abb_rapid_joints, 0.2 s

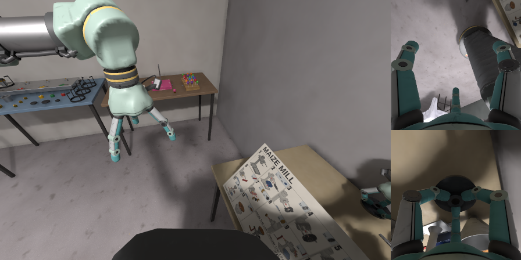R joints 55 76 -74 50 -108 83 -97, 361 -717 856, -1 0 -100, -70 -71 1, 23, tips 0 -20 132, 17 10 132, -17 10 132. L joints 124 37 -97 114 -97 112 -50, 398 146 1200, 0 0 -100, 0 -100 0, 142, tips 0 82 147, 71 -41 147, -71 -41 147. Torso joints 422. Base. Camera 111 -3 1467, 76 1 -65, 1 -100 0
T_ROB_R: MoveAbsJ [54.7,76.0,-74.4,50.2,-108.4,83.3,-97.2], vmax, fine, tool0;
T_ROB_R: g_MoveTo 23.3;
T_ROB_R: Set_thumb [0.0,-20.1,131.6];
T_ROB_R: Set_index [17.1,9.8,131.9];
T_ROB_R: Set_middle [-16.7,9.6,131.9];
T_ROB_L: MoveAbsJ [123.5,36.8,-97.0,114.1,-96.7,111.6,-50.3], vmax, fine, tool0;
T_ROB_L: g_MoveTo 142.1;
T_ROB_L: Set_thumb [0.0,82.0,146.6];
T_ROB_L: Set_index [71.1,-41.0,146.5];
T_ROB_L: Set_middle [-71.1,-41.0,146.5];
Set_torso [422.0];
Set_base [0.0,0.0,0.0];

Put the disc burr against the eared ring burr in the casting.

T_ROB_R: MoveAbsJ [61.9,79.8,-74.7,55.5,-114.5,92.1,-98.0], vmax, fine, tool0;
T_ROB_R: g_MoveTo 8.6;
T_ROB_R: Set_thumb [0.0,-8.5,123.8];
T_ROB_R: Set_index [-1.2,-0.5,118.2];
T_ROB_R: Set_middle [1.1,-0.7,118.3];
T_ROB_L: MoveAbsJ [123.5,36.8,-97.1,114.0,-96.7,111.6,-50.4], vmax, fine, tool0;
Set_base [0.1,0.1,0.0];
